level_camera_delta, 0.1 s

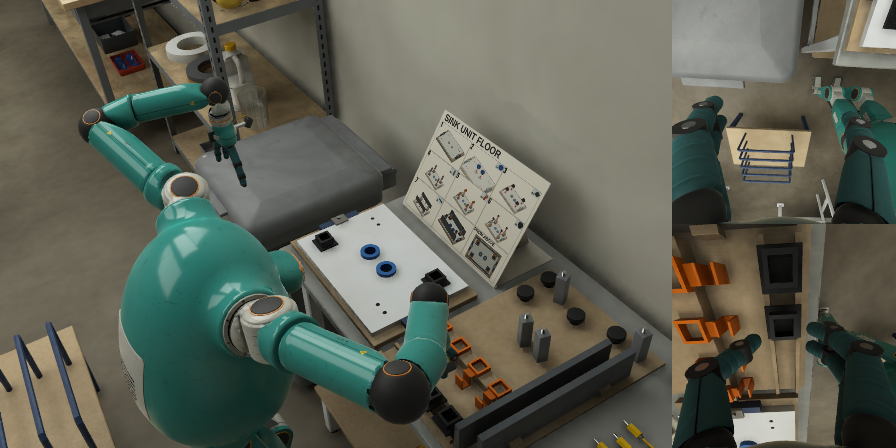R 84 1215 930, -1 100 -1, -88 -1 -48, 50, tips 0 -34 145, 12 33 147, -12 33 147. L -383 1082 1570, 0 100 0, 49 0 -87, 126, tips 0 75 145, 12 -74 147, -12 -74 147. Base. Camera 2158, -6 64 77, 100 9 0

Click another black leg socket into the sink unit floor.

R501504501500500500501t500500500i500500500m500500500 L500500500 B500500500
